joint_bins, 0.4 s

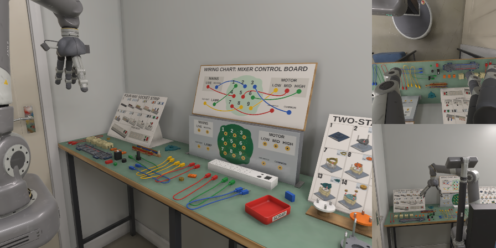R joints -43 3 6 89 -34 106 -74, 358 344 361, 0 0 -100, 0 100 0, 152, tips 0 -93 176, 30 123 158, 0 90 178, -30 123 158. Torso joints 694. Base. Camera 47 -651 416, 65 73 -22, 75 -66 -1

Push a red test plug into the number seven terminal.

128 128 128 127 127 130 127 255 128 128 128 128 128 128 128 128 128 128 128 128 113 128 128 128
